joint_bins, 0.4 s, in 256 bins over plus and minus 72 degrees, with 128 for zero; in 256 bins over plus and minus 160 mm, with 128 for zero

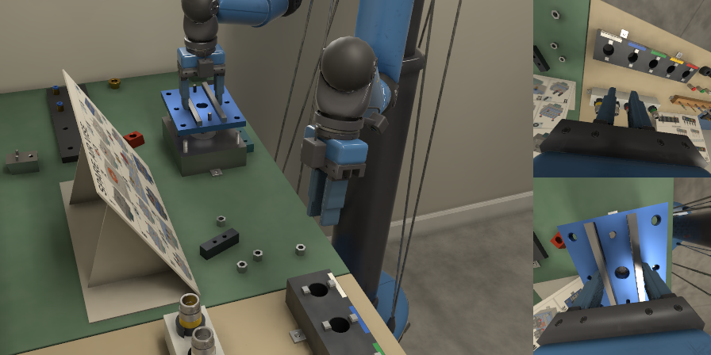R joints -28 -14 123 0 -110 -53, 311 -94 991, 0 -1 -100, -99 16 0, 66. L joints 43 4 125 0 -114 -43, 367 483 1103, 19 18 -96, -2 98 18, 24. Torso joints 841. Base. Camera 829 1117 1711, -41 -71 -58, -88 47 4

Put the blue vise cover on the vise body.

127 128 124 128 132 127 146 128 128 128 128 128 128 65 128 128 128 128
